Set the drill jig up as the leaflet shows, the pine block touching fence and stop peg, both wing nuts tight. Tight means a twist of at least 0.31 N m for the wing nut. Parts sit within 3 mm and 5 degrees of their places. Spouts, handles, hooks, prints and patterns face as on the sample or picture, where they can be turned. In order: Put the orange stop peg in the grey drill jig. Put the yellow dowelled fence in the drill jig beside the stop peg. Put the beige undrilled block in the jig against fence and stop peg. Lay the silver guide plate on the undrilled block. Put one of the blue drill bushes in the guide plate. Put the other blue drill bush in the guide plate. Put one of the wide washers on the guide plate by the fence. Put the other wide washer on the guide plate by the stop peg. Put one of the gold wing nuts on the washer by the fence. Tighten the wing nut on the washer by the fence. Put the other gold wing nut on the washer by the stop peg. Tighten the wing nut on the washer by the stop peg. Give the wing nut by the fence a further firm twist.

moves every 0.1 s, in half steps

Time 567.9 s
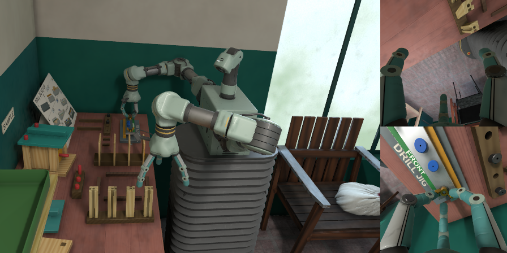C526 R446719717500600499437500578026t500480646i520510647m482510647e509653747 L497663493500600500483500599142t500582647i571459647m429459647e565613476

Rt500499500
Ri477499490
hold
hold
R504496500500518500500t500498501i478498490
R506496500500530500500
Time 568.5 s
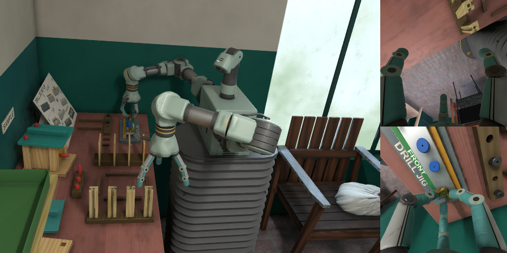C526 R446719717500600499435500576025t500480646i518511647m482510647e510653747 L497663493500600500483500599142t500582647i571459647m429459647e565613476

R506496500500538500500i478498490
R504496498500538500500
R504498498500532500500t500497501
R504498498500522500500
R502498500500498500500i474499489
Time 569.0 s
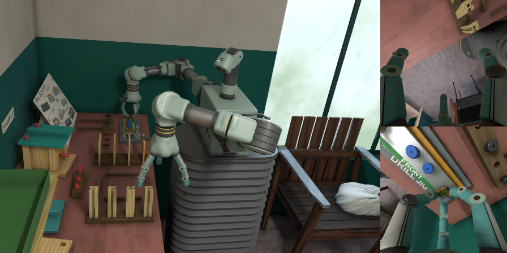C526 R447719717500600499454501589027t500480646i522509647m482510647e510654748 L497663493500600500483500599142t500582647i571459647m429459647e565613476

Ri472500488
Rt500496501i472500488
Ri472499488
Ri472499488
Ri471499487
R500496500502492500500
